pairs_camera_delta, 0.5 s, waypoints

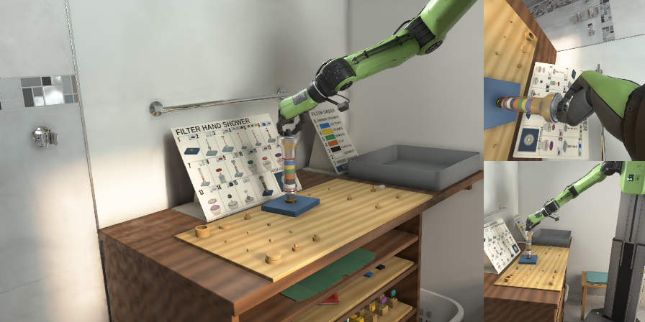R 136 -86 1248, -8 61 79, -98 9 -17, 11, tips 15 29 124, 15 66 125, 6 44 64, -10 42 57. Base. Camera 427, -6 -98 -21

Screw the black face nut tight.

position x=-3 y=-2 z=+2 rotation rx=-10.0 ry=+46.3 rz=+12.8 grip=-11 thumb thumb_x=+3 thumb_y=+15 thumb_z=-4 index index_x=+3 index_y=-18 index_z=-5 middle middle_x=+0 middle_y=+1 middle_z=-1 ring ring_x=-1 ring_y=+1 ring_z=-1 | base forward=+0 left=+0 turn_left=+0.0
